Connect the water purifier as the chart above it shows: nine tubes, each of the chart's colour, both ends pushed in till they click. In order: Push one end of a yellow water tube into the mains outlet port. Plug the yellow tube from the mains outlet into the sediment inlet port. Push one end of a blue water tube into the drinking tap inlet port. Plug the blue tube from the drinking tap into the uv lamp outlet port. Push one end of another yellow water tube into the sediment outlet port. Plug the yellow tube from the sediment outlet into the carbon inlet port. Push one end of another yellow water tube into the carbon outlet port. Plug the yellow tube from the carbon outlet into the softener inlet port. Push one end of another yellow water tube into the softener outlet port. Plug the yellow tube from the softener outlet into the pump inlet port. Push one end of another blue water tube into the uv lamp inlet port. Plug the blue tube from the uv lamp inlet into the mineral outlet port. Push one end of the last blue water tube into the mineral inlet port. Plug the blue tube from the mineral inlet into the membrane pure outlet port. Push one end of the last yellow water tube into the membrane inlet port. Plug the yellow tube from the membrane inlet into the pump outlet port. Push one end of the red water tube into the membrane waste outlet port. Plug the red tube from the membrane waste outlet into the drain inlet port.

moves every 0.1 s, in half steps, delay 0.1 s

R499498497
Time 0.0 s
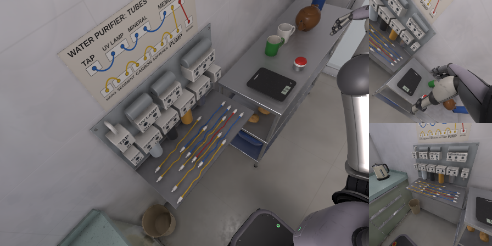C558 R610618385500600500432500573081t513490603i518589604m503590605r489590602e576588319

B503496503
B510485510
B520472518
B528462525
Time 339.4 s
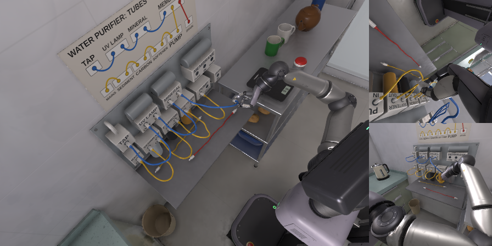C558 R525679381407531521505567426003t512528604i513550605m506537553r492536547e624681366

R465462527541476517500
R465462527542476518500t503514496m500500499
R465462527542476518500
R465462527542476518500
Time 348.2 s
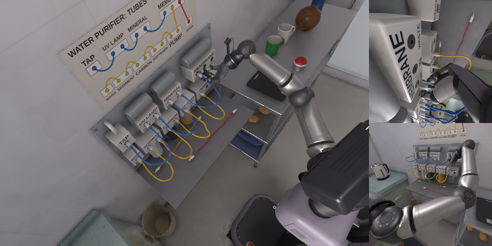C558 R493660402400499490500599488014t512521604i513558605m505536562r492534555e589675372

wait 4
Rt500504500i500496500
hold
Rt500504500i500496500
Rt500504500i500496500
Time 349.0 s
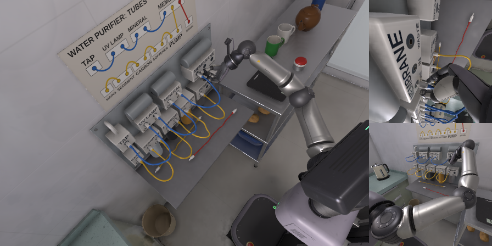C558 R493660402400499490500599488009t512524604i513554605m505536562r492534555e589675372

Ri500496500
Rt500503500i500496500
Rt500504500i500495500
Rt501504499i501496499
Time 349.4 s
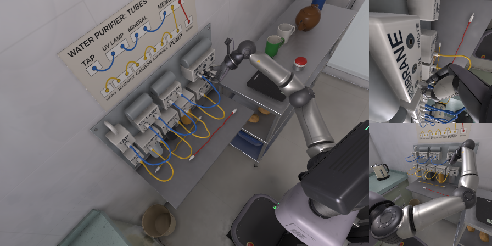C558 R493660402400499490500599488005t512527605i513551606m505537562r492534555e589675372

Rt501510497i502490496m500500498r500500498
Rt502515495i503485494m500500497
Rr500500497
Ri502485495m500500497
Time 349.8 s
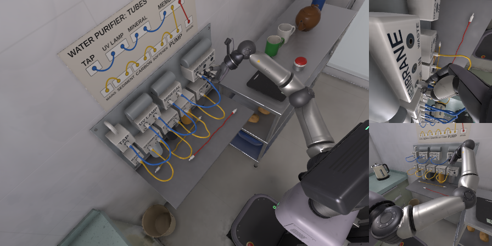C558 R493660402400499490500599488003t513528604i514550605m505537560r492534553e589675372

Rr500500498
Rm500500497r500500498
hold
Rm500500497r500500498
hold
R499496497m500500498r500500498
R498492499
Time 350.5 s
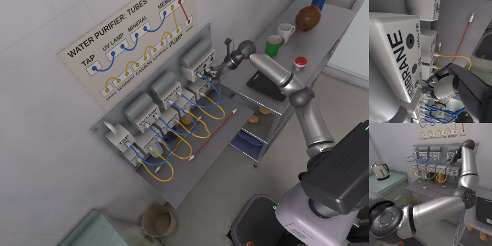C558 R493660402400499490500599488003t512528604i513549605m505537555r492534550e589675372

Rm500501498r500501498
hold
hold
hold
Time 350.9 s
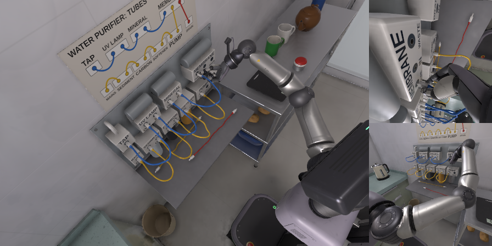C558 R493659402400499490500599488003t513528604i513550606m505538553r492535548e589675372

R493496501t503523490i505477489m500500501r500501500
R490496504t504533482i507468480
R486494507t504534482i507467480
R485496511500502500500i507467479
R483496515t506532483m500500499r500500499
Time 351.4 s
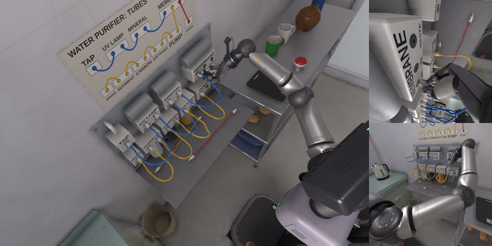C558 R492659402401499490501599488001t511531604i513550606m505538554r492536548e587674372

R485496515
R483496515t507532482i508465479
R482496516
R481496514
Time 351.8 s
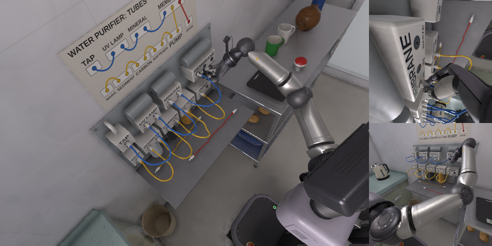C558 R491659404400500490501599488000t509532603i513552606m505538553r492536547e585673372

R485496511
hold
hold
R491500501
R498502495
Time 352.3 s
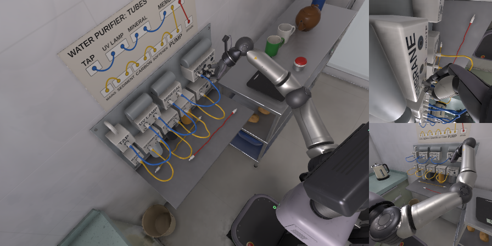C558 R491659404400500490501599488000t508534602i513553606m505538553r492536547e584673371

R500502489
R502502490
hold
R501500492
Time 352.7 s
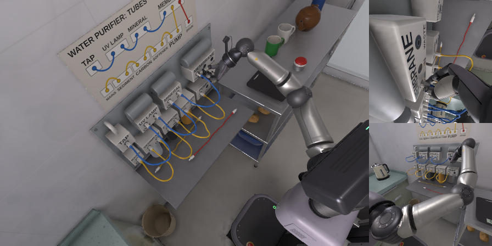C558 R491659403400499491500599488000t510532603i513552606m505538553r492536547e587674372

hold
hold
hold
R500498496t507531484
Rt505523490i505472486m500500502r500500502
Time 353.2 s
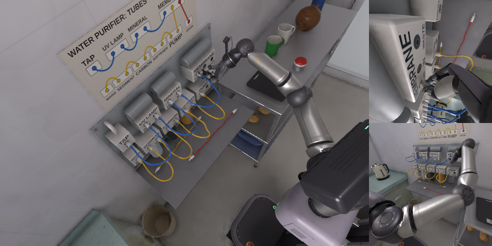C558 R491659403400499491500599488000t510531603i513551606m505538553r492536547e587674372

R502498496t503505498i501490496m500499503r500498505
R508498497t503493500i500504499m500499508r500497506
R534498501t503491501i499506500m500499505r500498506
R569498505t503491501i499507500r500500505
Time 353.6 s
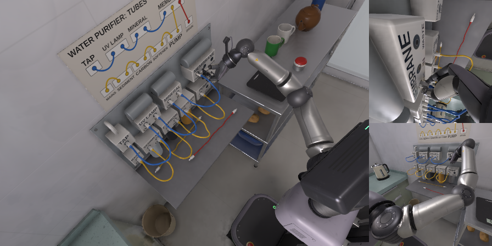C558 R492659403400499491500599488007t512526604i513554605m505536559r492533553e588674372

R605500503504500502500t501495500i499504500m500500502r500501503
R627502492506496500500t500499500i500501500
R635508472513492499500m500500502
R636512455522488498500i500499500m500500502
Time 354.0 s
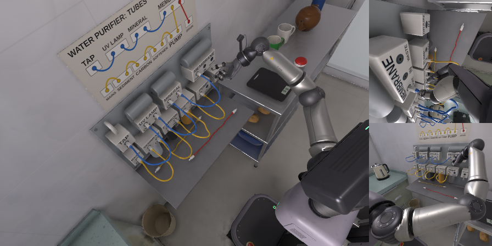C558 R511660403401499490500600491013t513521604i513557605m505536561r492534556e604677372

R628520437530482500500
R618526426538478498500
R596536416540474497500
R569540414543474496500
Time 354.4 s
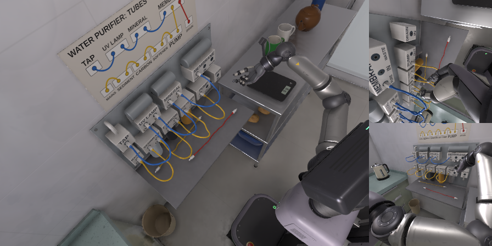C558 R531664393402502480500600510012t513522604i513557605m506536562r492534556e627680365

R534548413545472497500
R502554412546472498500
R470562412546472498500
R444566411545472497500
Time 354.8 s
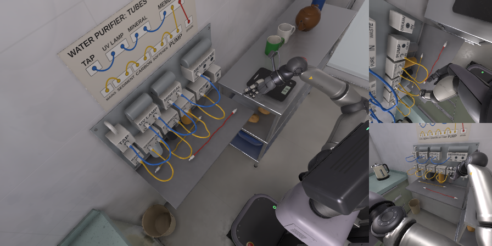C558 R534673378406510467498594535012t513522604i513557605m506536562r492534556e637681358

R429568412545474497500
R420568412544474499500
R418570411546474500500
R416570411546474500500
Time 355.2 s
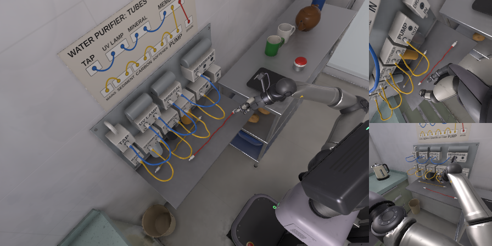C558 R523684364412520458492582557012t513522604i513557605m506536562r492534556e633682361

R416570411546474500500
R416570411544474499500
R416570411544474499500
R417568409545474497500
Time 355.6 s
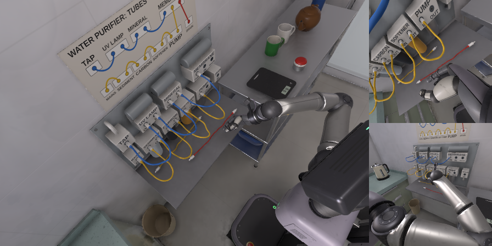C558 R510696349419532451482565573012t513522604i513557605m506536562r492534556e621684368

R417568409546474498500
R417568409546474500500e371542528
R416570411546474500500e365548517
R416570411546476500500e358552503
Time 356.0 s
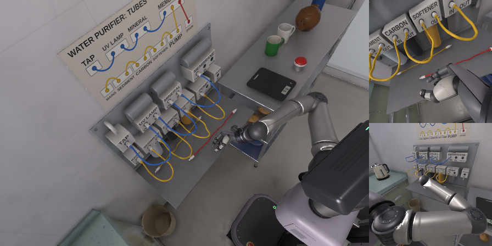C558 R496708335427546450471545584012t513522604i513557605m506536562r492534556e600689373

R417568409546476500500
R418568407546476500500
R417570409546474500500
R415570413546474500500
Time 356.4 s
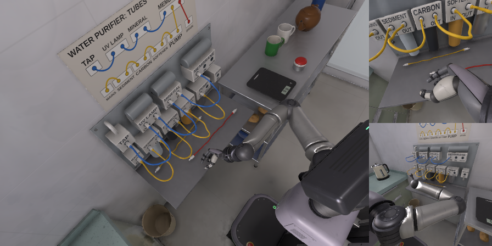C558 R483720320434559453459523588012t513522604i513557605m506536562r492534556e577695370

R404570423544476499500e376526450
R391568439539478499500
R378560471529484499500
R371548502520488500500
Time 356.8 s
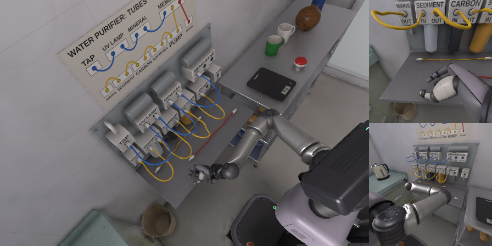C558 R467732310440569460447504585012t513522604i513557605m506536562r492534556e558699361

R373532534511494500500e437506454
R379520551
R388508561
R394500566
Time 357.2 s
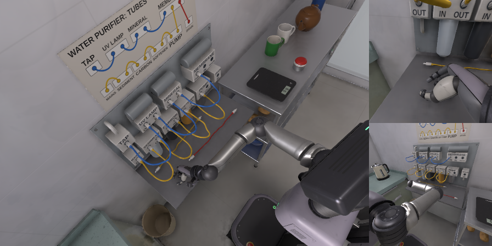C558 R447737315441571461445500583012t513522604i513557605m506536562r492534556e548699354

R399496570499502502500
R404494568
R431494551
hold
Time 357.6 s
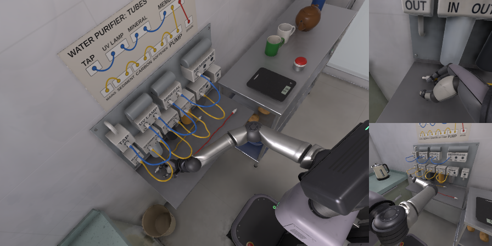C558 R431737325441571461445500583012t513522604i513557605m506536562r492534556e540696347

hold
hold
hold
hold
hold
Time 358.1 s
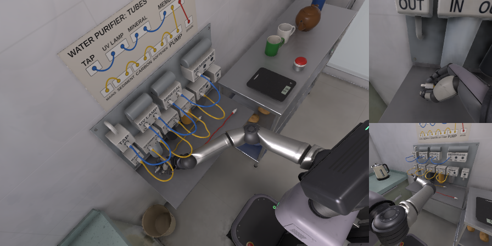C558 R429737327440570461445500584012t513522604i513557605m506536562r492534556e540696346

hold
R502498501
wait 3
R498504514e502508501
R495512528e504514500
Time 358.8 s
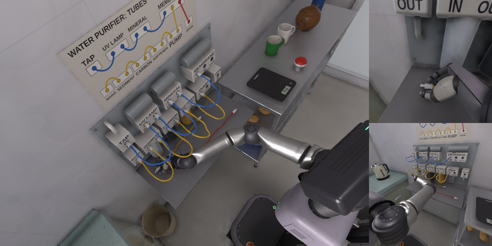C558 R429737327440570461445500584012t513522604i513557605m506536562r492534556e540696346

R495520528
R497522518
R500524506
R500522500
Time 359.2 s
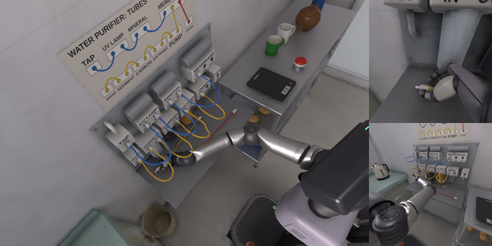C558 R428740331440570461445500584012t513522604i513557605m506536562r492534556e540699346

R501514498
R501506498
hold
Rt499500500
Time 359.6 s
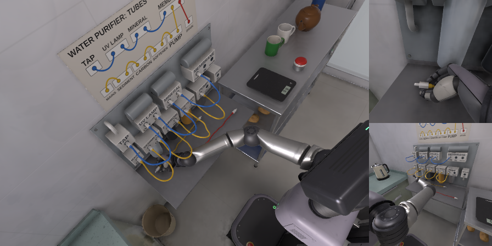C558 R428742331440570461445500584012t513522604i513557605m506536562r492534556e540699346

hold
hold
Rt499505500i500495500
hold
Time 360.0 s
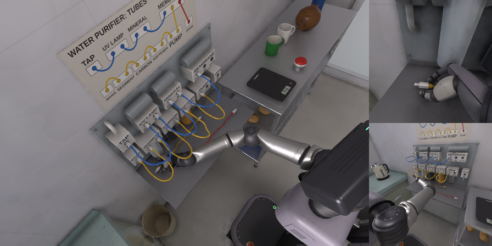C558 R428742331440570461445499584012t514522604i513557605m506536562r492534556e540699346

Ri500495500
Rt499505500i500494500
Rt499505500i500494500
Rt499505500
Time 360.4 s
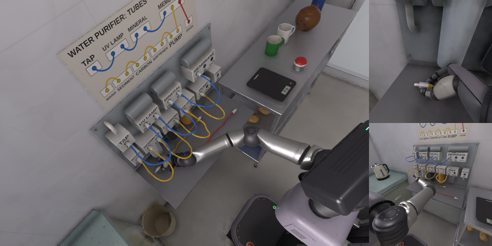C558 R428742332440570462445499584005t513527605i513553606m506536562r492534556e540699346

Rt499506498i501491497r500500499
Rt500513496i502485495m500500498r500500497
Rt501517494i504481493m500500497
Ri503482494
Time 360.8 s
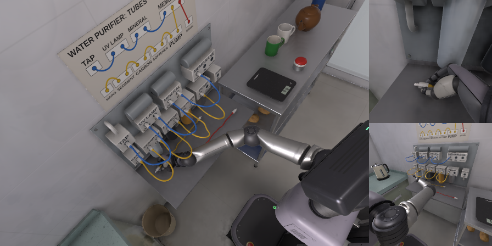C558 R429742331440570461445499584003t514528605i513550606m506536561r492534554e540699346

R500504500501500498500m500500497r500500498
Rt500517494m500500497r500500498
hold
R501504498m500500497r500500498
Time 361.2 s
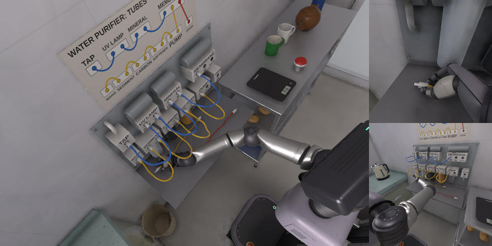C558 R428742331441571461445499584003t514528605i513549606m506536557r492534551e540699346

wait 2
R501492498m500500498r500501498
R504482495500498500500
R522478483497486501500
R545480469497470501500t500513496i502487495m500501499r500501498
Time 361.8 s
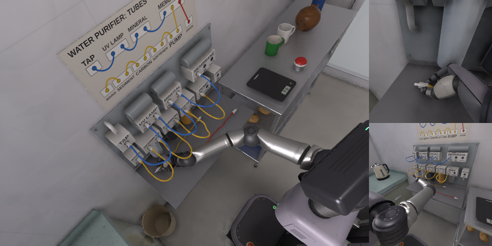C558 R429741331441571461445500583003t513528605i513549606m506537554r492535548e541698347

R563488457497458503500t500509498i501491497
R570492451497452503500i502490496r500501500
R571492449496452505500t501512496i502489496e555488549
R570490447494454504500t501514496i502488496
